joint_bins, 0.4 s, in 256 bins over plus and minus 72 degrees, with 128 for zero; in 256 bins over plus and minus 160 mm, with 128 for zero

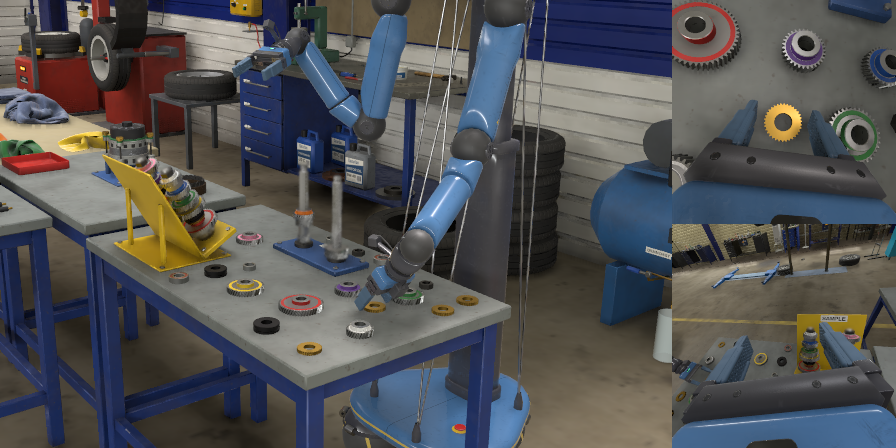R joints 49 3 141 61 -92 148, 460 -356 494, 91 28 -31, 30 -95 0, 94. L joints 20 22 42 37 -82 59, 497 223 23, 0 -63 -77, -100 0 0, 71. Torso joints 805. Base. Camera 1770 1695 815, -59 -75 -30, -79 62 1

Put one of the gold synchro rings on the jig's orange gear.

128 128 128 128 128 128 255 128 129 124 128 130 127 193 128 128 128 128
